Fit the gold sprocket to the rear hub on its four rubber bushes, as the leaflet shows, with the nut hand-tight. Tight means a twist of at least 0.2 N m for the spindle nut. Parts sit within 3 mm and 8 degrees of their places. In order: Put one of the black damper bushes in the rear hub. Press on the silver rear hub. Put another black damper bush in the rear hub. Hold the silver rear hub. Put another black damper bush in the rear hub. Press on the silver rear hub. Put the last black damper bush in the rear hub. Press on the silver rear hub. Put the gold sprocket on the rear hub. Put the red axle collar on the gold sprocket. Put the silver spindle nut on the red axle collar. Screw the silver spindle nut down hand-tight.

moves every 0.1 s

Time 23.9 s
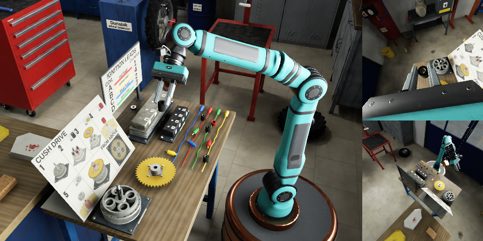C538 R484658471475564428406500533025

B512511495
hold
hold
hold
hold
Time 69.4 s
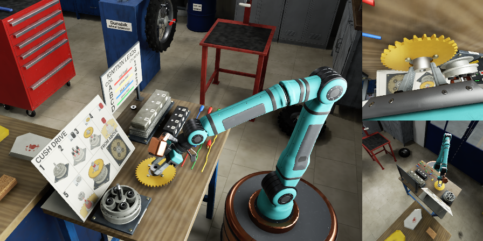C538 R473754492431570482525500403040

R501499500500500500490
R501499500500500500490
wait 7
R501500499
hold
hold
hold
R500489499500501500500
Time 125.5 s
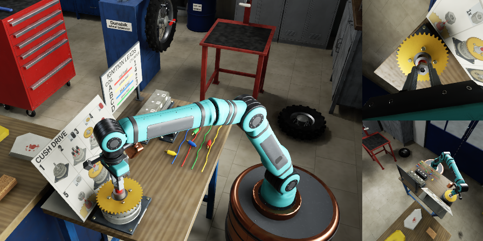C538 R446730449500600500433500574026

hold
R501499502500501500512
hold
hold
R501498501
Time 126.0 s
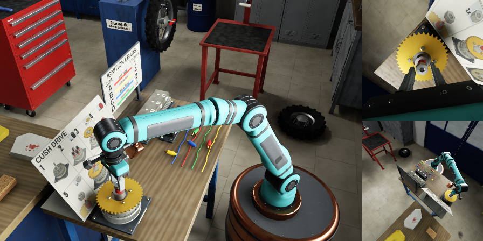C538 R446730449500600500434500575038

R501498500500496500500
R501498500500477500500
R501498501500456500500
R501499501500440500500
R501499501500435500500
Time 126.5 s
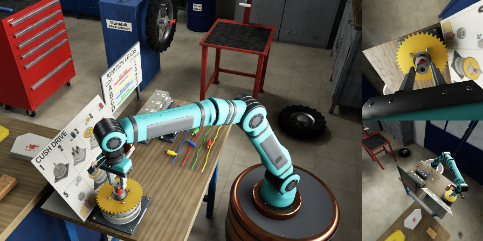C538 R446730449500600500405500533038

R501499501500434500500
R501498501500434500500
R501498501500434500500
R501498501500433500500
R501499501499433500500
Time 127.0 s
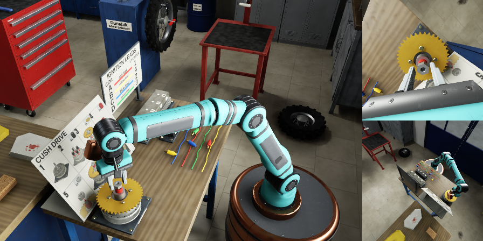C538 R446730449501600501422501437038

R501499501499434500500
R501499501499434500500
R501498501500434501500
R501498501500434501500
R501498501500434500500
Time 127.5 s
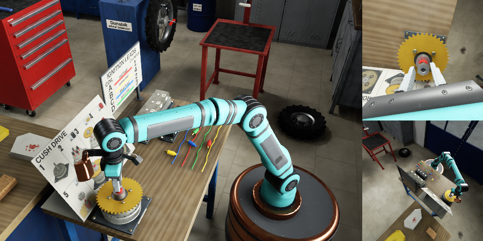C538 R446730449500600501511501401038

R500499501499434500500
R500499501499434500500
R500499501499434500500
R501498501500434500500
R501498500500433500500
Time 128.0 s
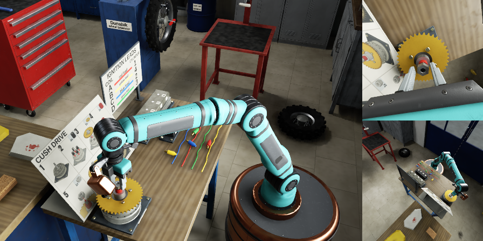C538 R446730449500600500590500456038

R501498500500433500500
R501498501500434500500
R501498501500434499500
R501499501500434499500
R501499501500434500500
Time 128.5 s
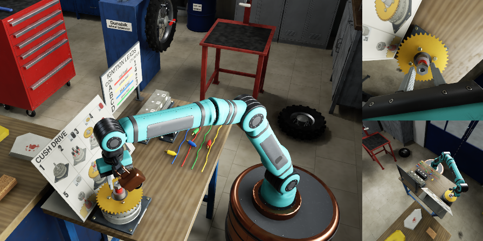C538 R446730449500600500585500553038

R501499501500434500500
R501498501500437500500
R500498501500456500500
R500499501500478500500
hold
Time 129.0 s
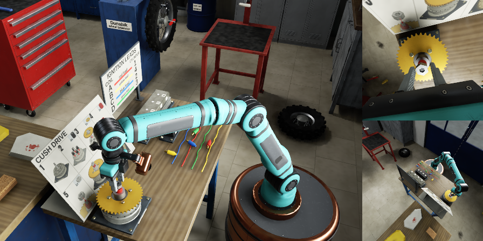C538 R446730449500600500532500595038

hold
hold
R501498500500500500462
hold
hold
R501499501
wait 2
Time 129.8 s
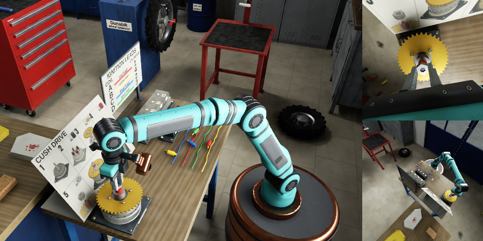C538 R446729449500600500532500595026

hold
hold
R501499502500512500500
R501499502500533500500
R501499502500553500500
R501499502500564500500
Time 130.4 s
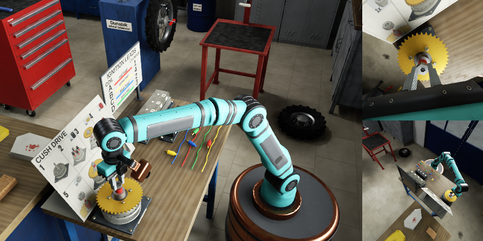C538 R446729449500600500567500574026

R501499502500567500500
R501499502500567500500
R501499502500567500500
R501499502500567500500
R501499502500567500500
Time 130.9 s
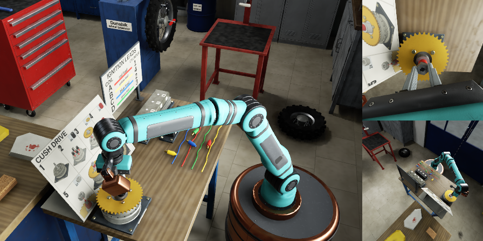C538 R446730449500600500599500483026

R501499502500567500500
R501499502500567500500
R501499502500567500500
R501499502500567500500
R501499502500567500500
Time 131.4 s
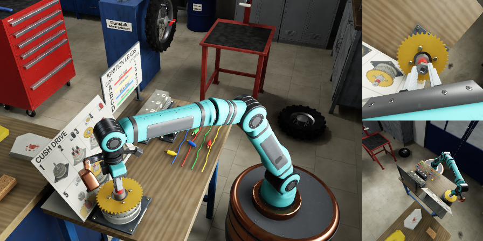C538 R446730449500600500539500408026

R501499502500567500500
R501499502500567500500
R501499502500567500500
R501499502500567500500
R501499502500567500500
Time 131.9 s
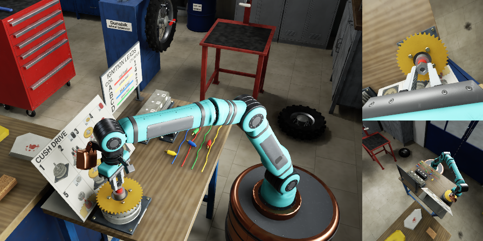C538 R446730449500600500443500418026

R501499502500567500500
R501499502500567500500
R501499502500567500500
R501499502500567500500
R501499502500567500500
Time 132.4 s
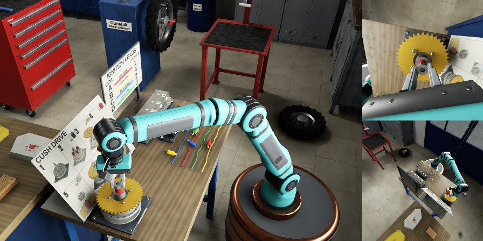C538 R446730449500600500400500504026

R501499502500567500500
R501499502500567500500
R501499502500555500500
R501499502500534500500
hold
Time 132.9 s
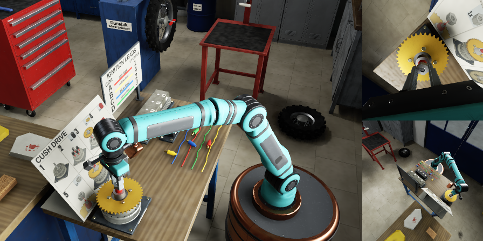C538 R446730449500600500433500574026

hold
hold
hold
R501499502500500500512
hold
hold
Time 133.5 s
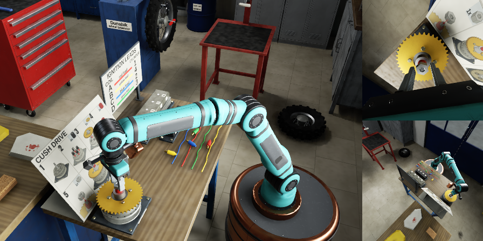C538 R446730449500600500433500575038

hold
R501499501500489500500
R501499501500467500500
R501498501500447500500
R501498501500436500500
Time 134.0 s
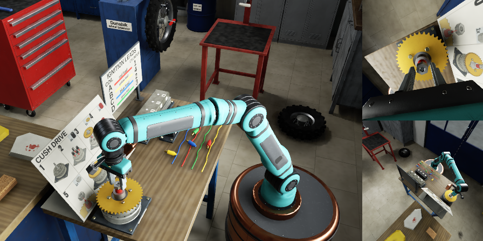C538 R446730449500600500409500542038

R501498501500434500500
R501499501500434500500
R501499500500434500500
R501499500500434500500
R501499500500434500500
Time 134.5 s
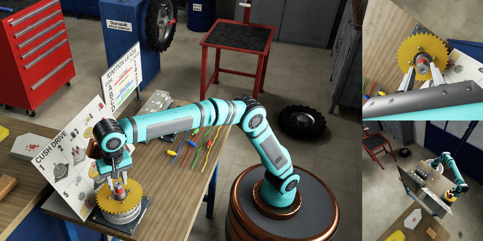C538 R446730449501600501416501446038

R501499501499434500500
R501499501499434500500
R501498502499434500500
R501498501499433501500
R501498501499433501500
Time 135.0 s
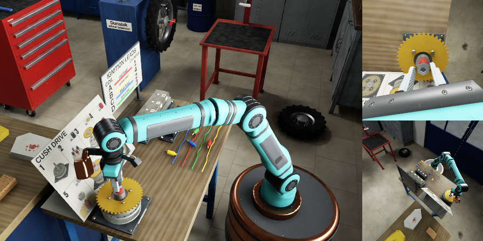C538 R446730449501600500491500400038

R501499501500434500500
R501499501500434500500
R500499501500434500500
R500498501499434500500
R501498501500434500500
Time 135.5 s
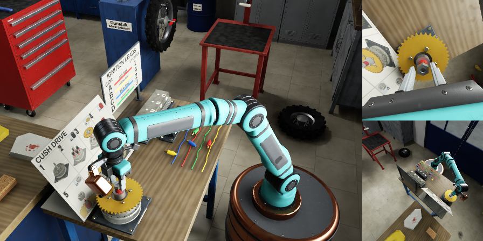C538 R446730449500600500585500447038

R501498501500434500500
R501499501500434500500
R501498501500434499500
R501499501500434499500
R501498500500433499500
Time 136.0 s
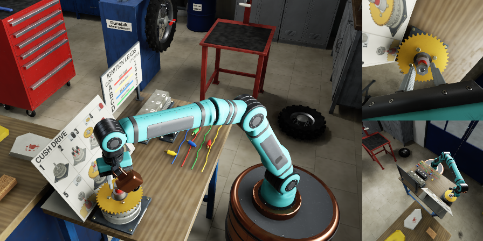C538 R446730449500600500590500544038

R500499501500433500500
R500498501500434500500
R501499501500446500500
R501499501500467500500
hold
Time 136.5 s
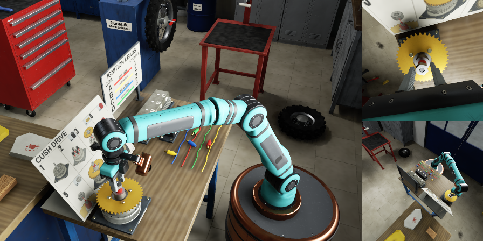C538 R446730449500600500532500595038

hold
hold
hold
R501498500500501500462
hold
R501498501500500500500
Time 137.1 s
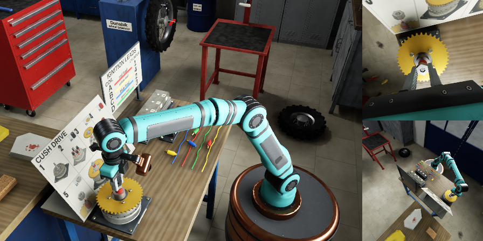C538 R445730449500600500532500595026

hold
R501499502500512500500
R501499502500533500500
R501499502500553500500
R501499502500564500500
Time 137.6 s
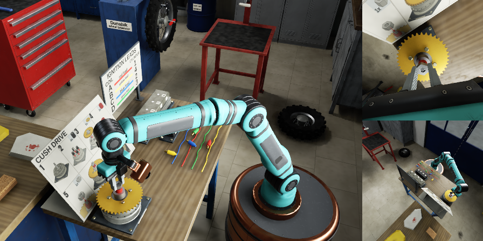C538 R445730449500600500567500574026

R501499502500567500500
R501499502500567500500
R501499502500567500500
R501499502500567500500
R501499502500567500500
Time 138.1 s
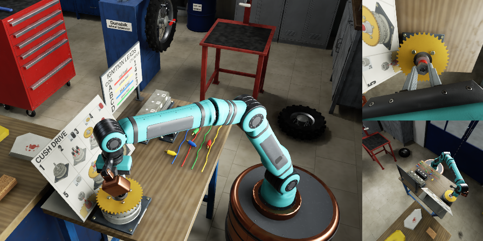C538 R446730449500600500599500483026

R501499502500567500500
R501499502500567500500
R501499502500567500500
R501499502500567500500
R501499502500567500500
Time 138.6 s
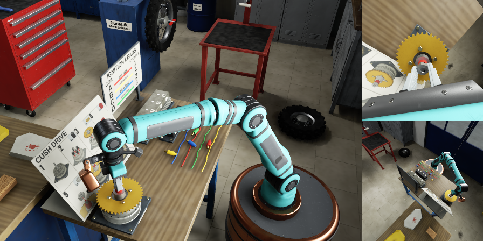C538 R446730449500600500548500412026

R501499502500567500500
R501499502500567500500
R501499502500567500500
R501499502500567500500
R501499502500567500500
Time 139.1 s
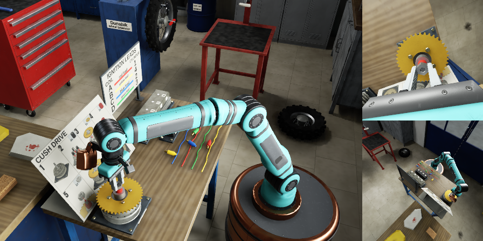C538 R446730449500600500443500418026

R501499502500567500500
R501499502500567500500
R501499502500567500500
R501499502501567500500
R501499502501567500500
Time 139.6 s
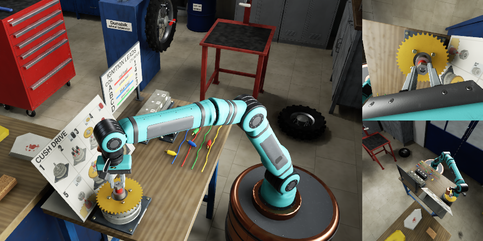C538 R446730449500600500400500504026

R501499502500567500500
R501499502500567500500
R501499502500555500500
R501499502500534499500
hold
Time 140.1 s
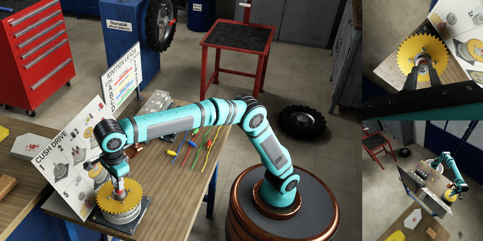C538 R445730449500600500433500574026

hold
hold
hold
R501499502500500500512
hold
hold
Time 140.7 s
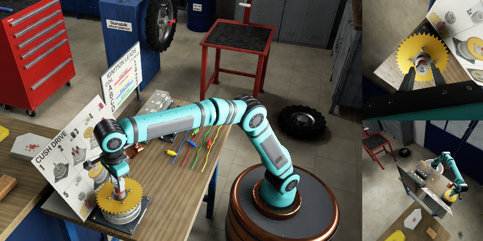C538 R446730449500600500433500575038

R501498501
R501498501500489500500
R501498501500467500500
R501499501500447500500
R501499501500436500500
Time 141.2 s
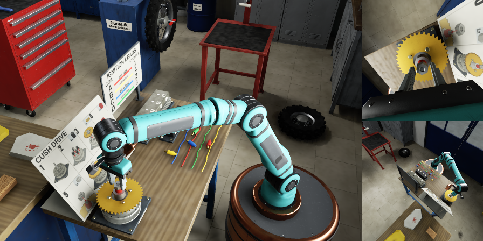C538 R446730449500600500409500542038

R501499501500434500500
R501498501500434500500
R501498501500434500500
R501499501500434500500
R501499500500434501500
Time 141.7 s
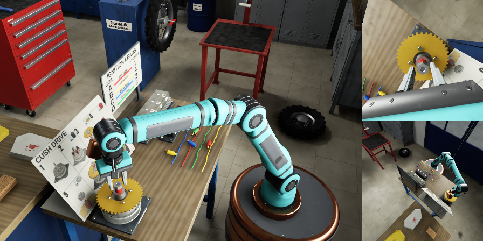C538 R446730449501600500416501446038

R501499500499434501500
R501498501499434500500
R501498501500434500500
R501499501500433500500
R501499501500433500500
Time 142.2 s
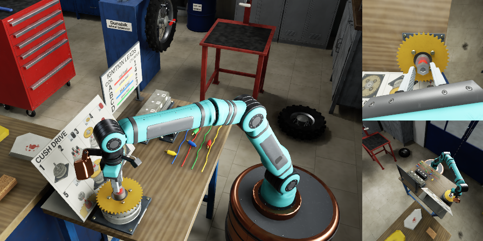C538 R446730449500600501501501400038

R501499501499434500500
R500498501499434500500
R501498501499434500500
R501498501500434500500
R501499501500434500500
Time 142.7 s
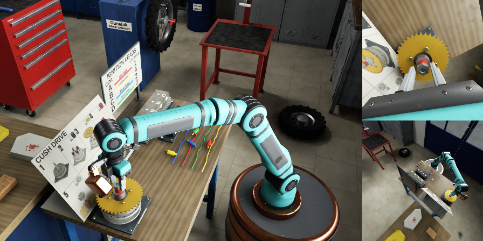C538 R446730449500600500585500447038

R501499501500434500500
R501499501500434500500
R501498501500434500500
R501498501500433499500
R500498501500433499500
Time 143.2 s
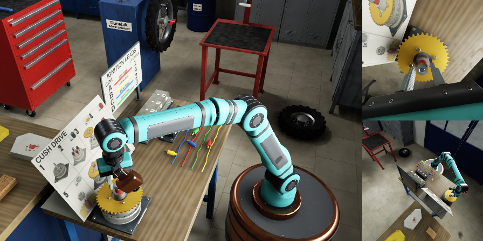C538 R446730449500600500590500544038

R500499501500434499500
R500499501500434500500
R501499501500446500500
R501498501500467500500
hold
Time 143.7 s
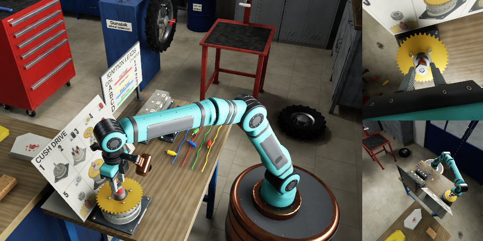C538 R446730449500600500532500595038

hold
R501499500
hold
hold
R501499501500500500462
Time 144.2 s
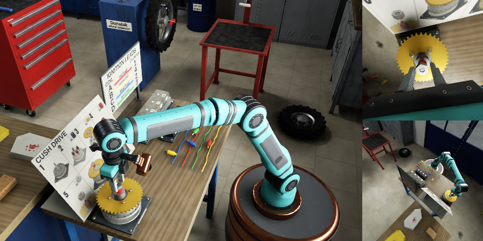C538 R446730449500600500532500595035

hold
hold
hold
R501499502500504500500
R501499502500522500500
R501499502500544500500
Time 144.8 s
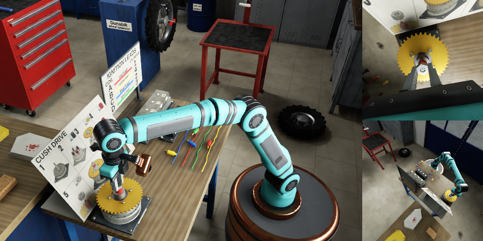C538 R446730449500600500538500592026

R501499502500560500500
R501499502500566500500
R501499502500567500500
R501499502500567500500
R501499502500567500500
